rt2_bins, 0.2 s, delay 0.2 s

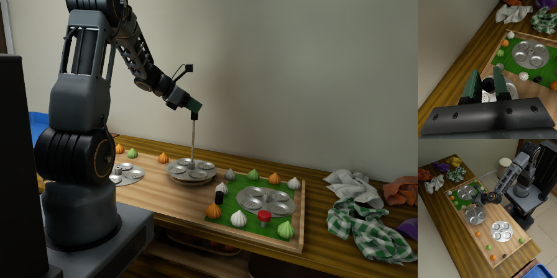R 548 -53 279, 49 -71 -50, -82 -57 0, 24. Base. Camera -344 -404 466, 91 30 -30, 33 -94 7

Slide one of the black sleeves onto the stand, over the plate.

0 128 128 115 128 128 128 255 128 128 128
